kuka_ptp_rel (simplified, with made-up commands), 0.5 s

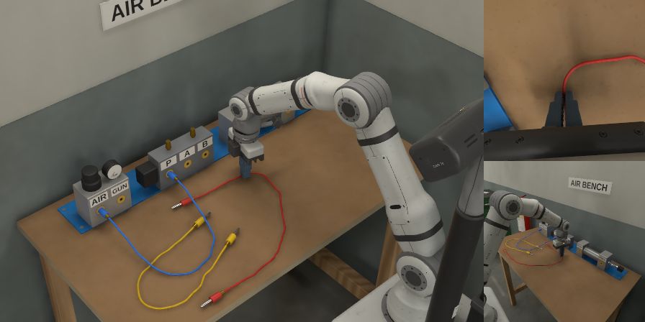R joints -6 29 95 0 56 -72, 613 63 21, 1 1 -100, -98 20 -1, 3. Torso joints 336. Base. Camera -517 1037 1314, 58 -50 -64, -64 -77 1

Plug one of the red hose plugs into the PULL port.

PTP_REL {A1 6.77, A2 -1.14, A3 3.08, A4 0.46, A5 -1.82, A6 -7.91}
GRIP(0.0)
